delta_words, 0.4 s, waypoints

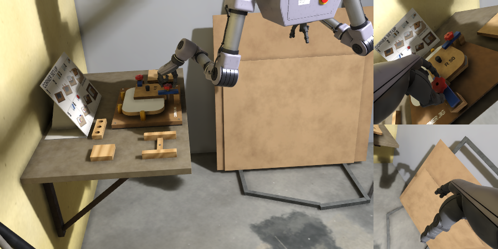R 573 669 2045, 1 100 1, -45 0 89, 96, tips 15 -12 123, 26 105 124, 5 106 126, -11 40 66, -27 38 59. L -130 782 1755, 0 100 0, 99 0 -12, 28, tips 14 -17 124, 23 -76 125, 5 -44 67, -12 -42 59, -27 -39 54. Base. Camera 876, -2 50 87, 100 5 0

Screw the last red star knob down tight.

R away 1t501500500i500500501m500499500r500500500l500500500 L right 42 away 10 tipaway 0 open 1t500500500i500500500m500500506r500501506l500501505 B500500500
